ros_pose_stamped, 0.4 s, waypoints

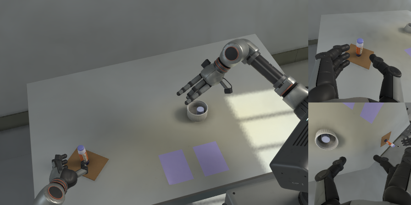R 690 46 919, 10 57 -82, -53 72 44, 69, tips 0 -44 145, 23 102 129, 0 43 146, -23 98 133. L 572 549 833, 82 -32 -47, -37 -93 1, 50, tips 0 35 145, 23 -32 146, 0 -33 147, -23 -33 146. Camera -269 416 2005, 66 -14 -74, -26 -96 -5
right_pose: {position: {x: 0.6904, y: 0.0462, z: 0.9191}, orientation: {x: -0.251, y: 0.919, z: 0.274, w: 0.129}}
right_gripper: {position: 0.0691}
right_thumb: {thumb_x: 0.0000, thumb_y: -0.0440, thumb_z: 0.1452}
right_index: {index_x: 0.0230, index_y: 0.1025, index_z: 0.1292}
right_middle: {middle_x: 0.0000, middle_y: 0.0428, middle_z: 0.1462}
right_ring: {ring_x: -0.0230, ring_y: 0.0978, ring_z: 0.1333}
left_pose: {position: {x: 0.5719, y: 0.5494, z: 0.8331}, orientation: {x: 0.843, y: -0.158, z: 0.504, w: 0.098}}
left_gripper: {position: 0.0495}
left_thumb: {thumb_x: 0.0000, thumb_y: 0.0346, thumb_z: 0.1449}
left_index: {index_x: 0.0230, index_y: -0.0324, index_z: 0.1462}
left_middle: {middle_x: 0.0000, middle_y: -0.0327, middle_z: 0.1466}
left_ring: {ring_x: -0.0230, ring_y: -0.0329, ring_z: 0.1461}

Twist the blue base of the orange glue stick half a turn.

finished: true
